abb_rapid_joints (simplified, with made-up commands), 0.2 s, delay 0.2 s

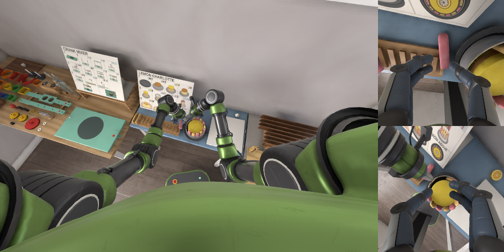R joints -5 2 111 46 -106 78, 500 -91 209, 31 15 -94, 44 -90 0, 32, tips 0 -25 145, 12 24 146, -12 24 147. L joints -18 20 65 40 -90 88, 527 4 66, -6 2 -100, -33 -94 0, 31, tips 0 24 146, 12 -23 147, -12 -23 147. Torso joints 770. Base. Camera 94 -9 933, 41 -6 -91, -14 -99 0
T_ROB_R: MoveAbsJ [-5.2,2.2,111.3,45.9,-105.7,77.9], v10, fine, tool0;
T_ROB_R: g_MoveTo 31.8;
T_ROB_R: Set_thumb [0.0,-25.1,145.4];
T_ROB_R: Set_index [11.5,23.8,146.5];
T_ROB_R: Set_middle [-11.5,23.8,146.9];
T_ROB_L: MoveAbsJ [-17.8,20.4,65.3,39.9,-90.2,88.2], v10, fine, tool0;
T_ROB_L: g_MoveTo 30.6;
T_ROB_L: Set_thumb [0.0,24.4,145.8];
T_ROB_L: Set_index [11.5,-23.5,146.8];
T_ROB_L: Set_middle [-11.5,-23.3,146.9];
Set_torso [769.6];
Set_base [0.0,0.0,0.0];

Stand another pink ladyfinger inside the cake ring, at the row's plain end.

T_ROB_R: MoveAbsJ [-5.2,2.1,111.4,45.9,-105.8,77.9], v10, fine, tool0;
T_ROB_R: g_MoveTo 31.3;
T_ROB_R: Set_thumb [0.0,-24.7,144.9];
T_ROB_R: Set_index [11.5,23.4,146.4];
T_ROB_R: Set_middle [-11.5,23.7,147.0];
T_ROB_L: MoveAbsJ [-15.6,31.1,44.2,46.1,-87.9,95.1], v500, fine, tool0;
T_ROB_L: g_MoveTo 30.5;
T_ROB_L: Set_thumb [0.0,24.5,145.7];
T_ROB_L: Set_index [11.5,-23.1,146.8];
T_ROB_L: Set_middle [-11.5,-23.5,146.8];
Set_base [0.0,-0.1,0.0];
